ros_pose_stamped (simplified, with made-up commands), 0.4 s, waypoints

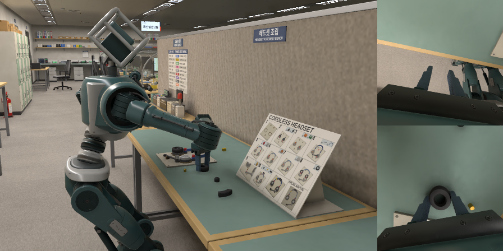R 400 -85 16, 0 0 -100, -87 -49 0, 48. L 202 449 182, 0 0 -100, -1 -100 0, 37. Base. Camera -121 -1472 517, 30 93 -21, 95 -31 0
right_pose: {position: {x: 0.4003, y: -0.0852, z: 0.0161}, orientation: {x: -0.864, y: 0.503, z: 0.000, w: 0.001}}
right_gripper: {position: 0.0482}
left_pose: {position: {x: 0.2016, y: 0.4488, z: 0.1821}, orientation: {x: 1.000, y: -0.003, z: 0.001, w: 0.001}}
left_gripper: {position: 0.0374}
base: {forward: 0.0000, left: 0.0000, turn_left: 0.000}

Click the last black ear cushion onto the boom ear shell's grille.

right_pose: {position: {x: 0.4000, y: -0.0832, z: 0.0432}, orientation: {x: -0.866, y: 0.499, z: 0.000, w: 0.001}}
right_gripper: {position: 0.0381}
left_pose: {position: {x: 0.2017, y: 0.4488, z: 0.1821}, orientation: {x: 1.000, y: -0.003, z: 0.001, w: 0.001}}
base: {forward: 0.0001, left: -0.0001, turn_left: 0.000}
